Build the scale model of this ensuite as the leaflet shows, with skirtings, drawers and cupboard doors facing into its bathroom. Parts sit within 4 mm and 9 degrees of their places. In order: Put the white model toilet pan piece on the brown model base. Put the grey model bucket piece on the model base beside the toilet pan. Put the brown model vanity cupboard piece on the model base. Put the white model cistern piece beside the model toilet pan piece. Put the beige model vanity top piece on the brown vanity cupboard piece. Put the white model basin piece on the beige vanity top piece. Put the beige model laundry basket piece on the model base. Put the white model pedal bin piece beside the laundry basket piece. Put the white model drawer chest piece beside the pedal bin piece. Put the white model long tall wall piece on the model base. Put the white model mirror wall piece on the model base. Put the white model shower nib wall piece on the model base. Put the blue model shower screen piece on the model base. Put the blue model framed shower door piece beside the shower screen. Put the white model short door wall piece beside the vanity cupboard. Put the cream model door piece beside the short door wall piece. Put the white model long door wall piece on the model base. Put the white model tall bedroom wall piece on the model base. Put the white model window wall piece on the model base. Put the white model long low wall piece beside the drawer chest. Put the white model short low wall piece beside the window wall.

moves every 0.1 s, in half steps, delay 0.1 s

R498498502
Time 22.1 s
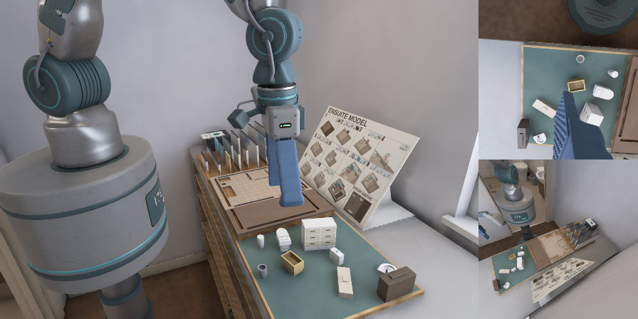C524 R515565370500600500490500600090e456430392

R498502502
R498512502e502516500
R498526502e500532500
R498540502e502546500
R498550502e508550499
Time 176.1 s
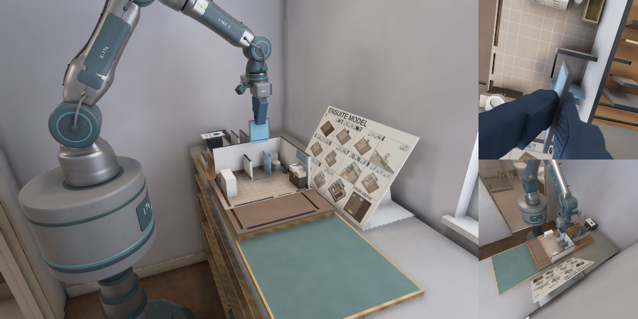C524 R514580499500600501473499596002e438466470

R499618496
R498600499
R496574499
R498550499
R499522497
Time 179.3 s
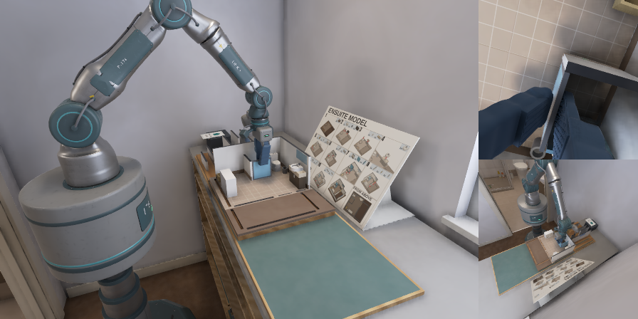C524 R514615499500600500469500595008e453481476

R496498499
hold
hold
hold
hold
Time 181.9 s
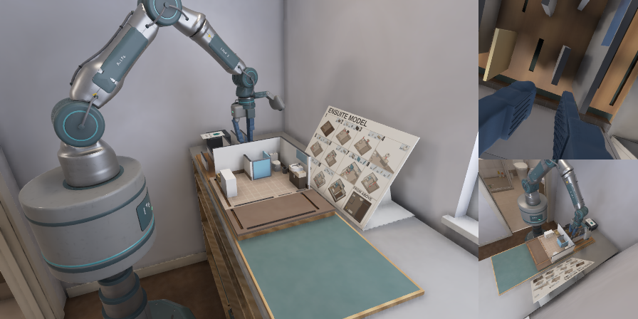C524 R503605533500600500594500534024e443478490

R496522499
hold
R498498499
hold
R499500497
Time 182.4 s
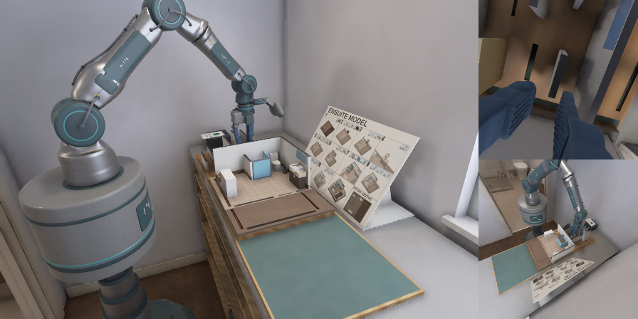C524 R503610533501600500595499531024e444481492

R497508497
R495518496
R495526496
R497526497
R497522497
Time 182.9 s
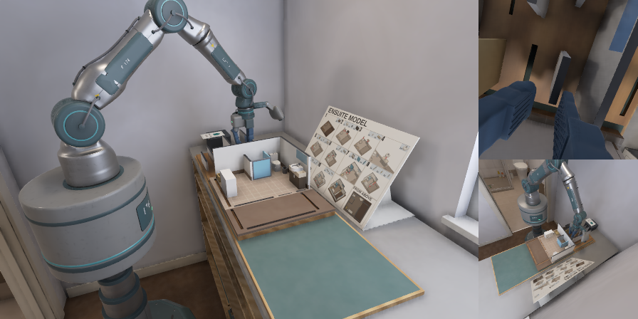C524 R502614533501600500595499531024e446483493

R497516497
hold
hold
hold
R498498499500502500476
hold
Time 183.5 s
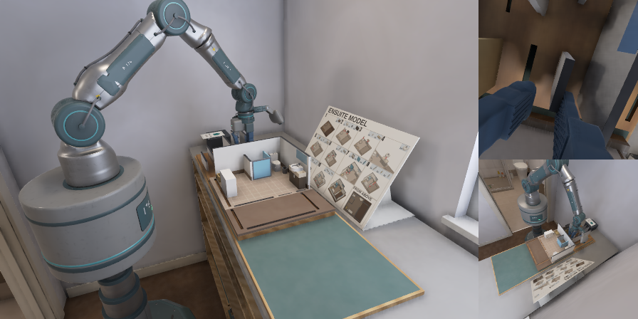C524 R502618533501600500595499531024e447485494

hold
R497496497
hold
hold
hold
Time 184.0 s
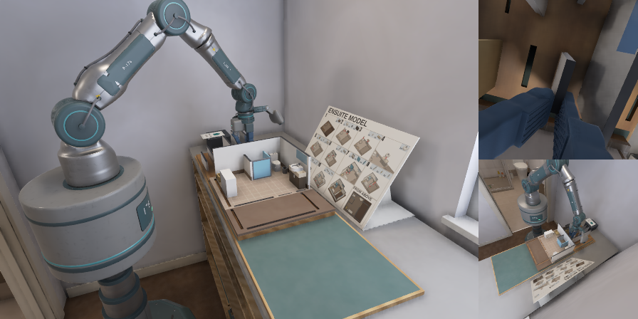C524 R502618533501600500595499531006e447485494

hold
R499488497
R499476497
R499460497
R499444497
R500422494500502500500
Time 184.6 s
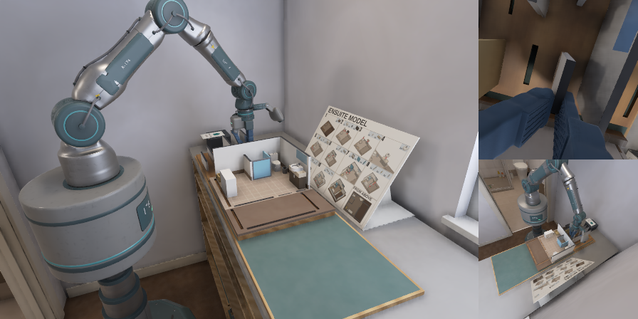C524 R502614533501600500595499531006e446483493

R504402489500506500500
R509388478500514500500
R516384467500522500500
R526390451500532500500
R532402438500540502500
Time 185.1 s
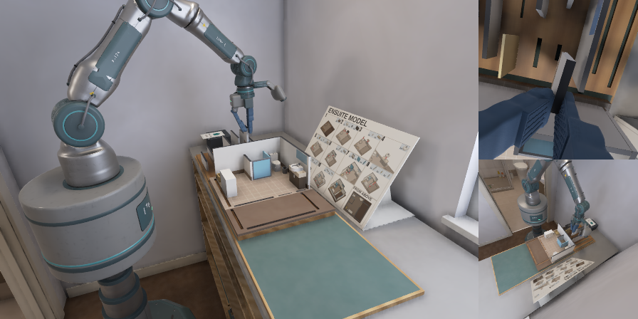C524 R504590529502600500598498522006e438472485

R541424423500550502500
R547444414500556500500
R553462403500564500500
R558474394498570500500
R560480389498574500500
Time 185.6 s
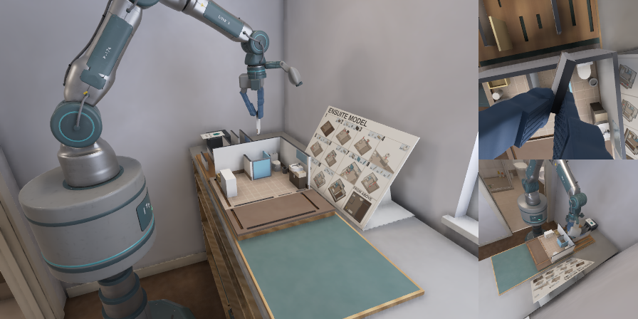C524 R515572510501600501597499476006e437466473

R560484389497574499500
R557488391499572498500
R555500395499568498500
R549518406499560499500
R545538420498552499500
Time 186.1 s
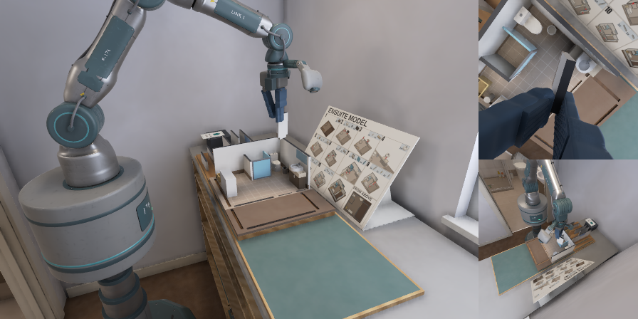C524 R530569482501600501563500422006e444469462

R533562438498542499500
R526580452498532499500
R513602471498520499500
R506612483500510500500
R502608494
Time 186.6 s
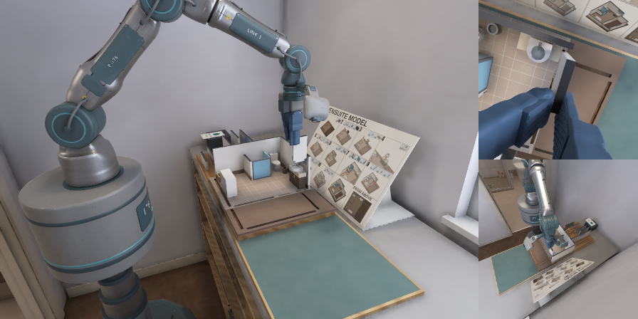C524 R539587467500600500533500405006e455478457

R500590500
R497566501499500497500
R496544501
R496520501
R498504499
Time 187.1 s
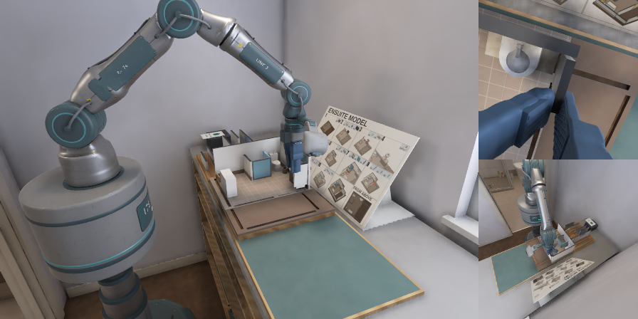C524 R540608466501600499531499405006e463487458

hold
R498498499
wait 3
R497496501
hold
R497498501
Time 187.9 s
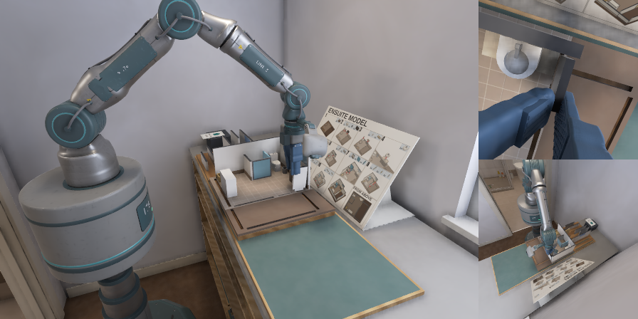C524 R539609467501600499531499405006e463488458

hold
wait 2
R499498502
R501500504
R500502506
R499502504
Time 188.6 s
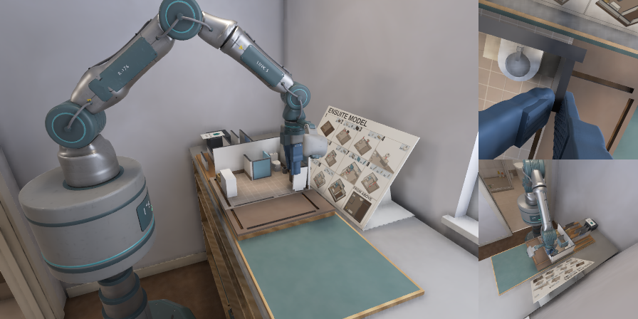C524 R540610467501600499531499405006e463488458

R497502501500502500500
R498504499
R498506499500500500500
R498508499
R498512499
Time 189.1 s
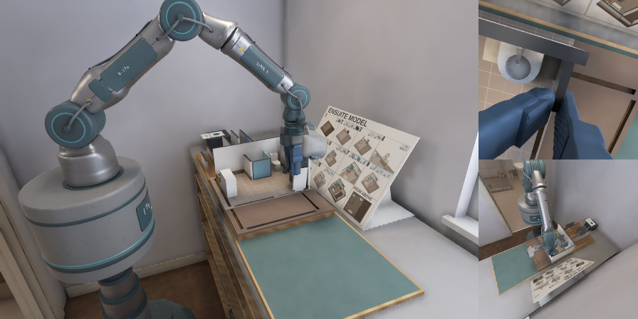C524 R540610468501600499531499405006e464489459

R497498501
hold
hold
hold
hold
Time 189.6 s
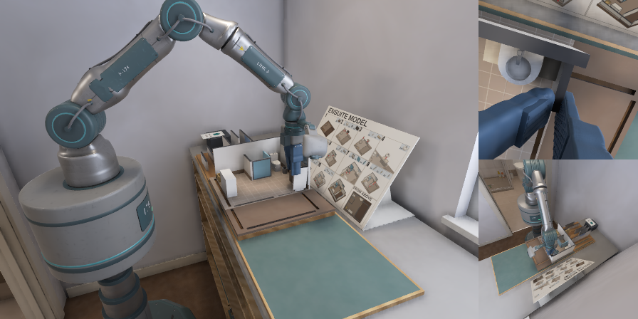C524 R540610468501600499531499405006e464489459

hold
R496496499
R496494499
R498494499
hold
hold
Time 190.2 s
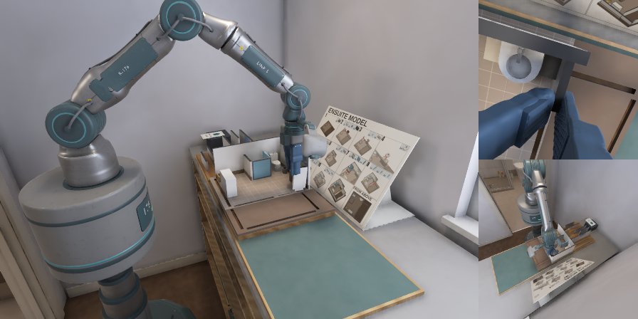C524 R540610468501600499531499405006e464488459

hold
hold
hold
R498496499
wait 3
R498498499
R499500497498502499500
R499502497
R498506499
R498506499
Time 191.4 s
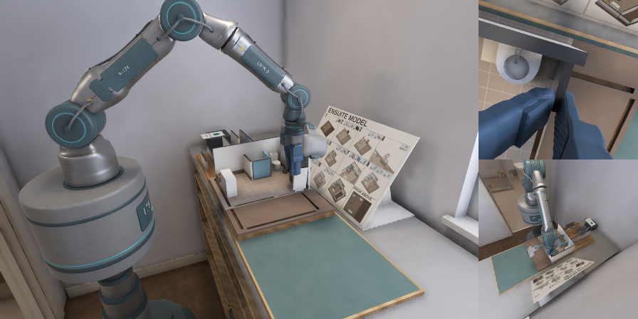C524 R540610467501600498530498405006e464488459

R498506499
R498510499
R498498499
hold
hold
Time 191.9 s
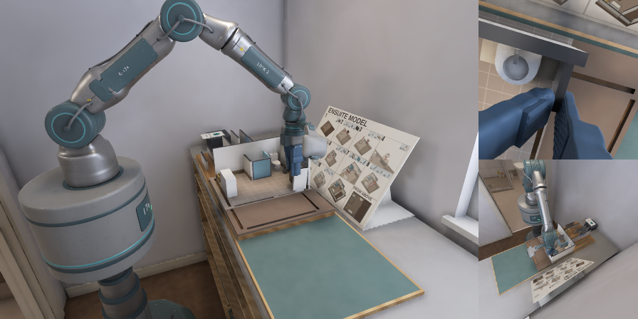C524 R540611467501600498530498405006e464489459

hold
hold
hold
R496494501
R496490501
hold
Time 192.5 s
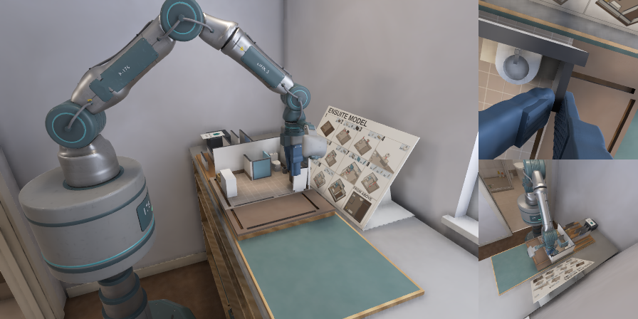C524 R540610468501600498530498405006e464489459

R498494499
hold
hold
R498498499500502500500
R498500499
R500502500500502500500
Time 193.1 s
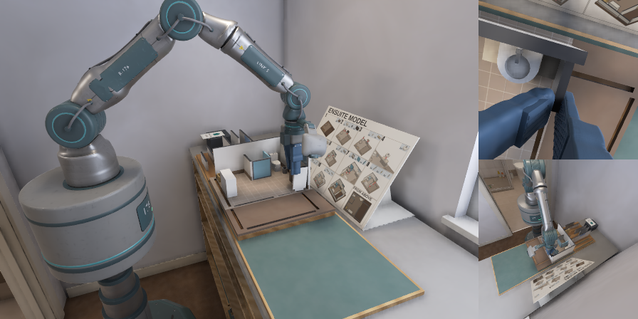C524 R540610468501600498529498404006e464488459

R500506500
R498506499
R498506499
R498498499
hold
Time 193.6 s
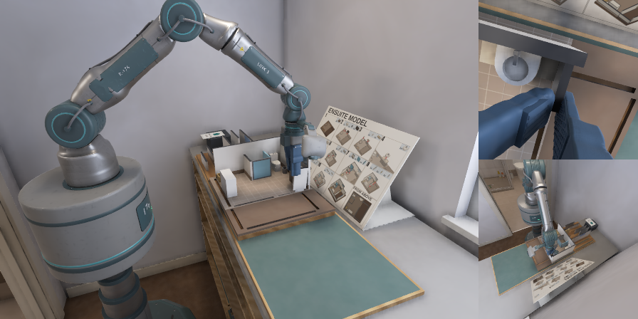C524 R540611468501600498529498404006e464489459

hold
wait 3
R498492499
R498490499
R498490499
hold
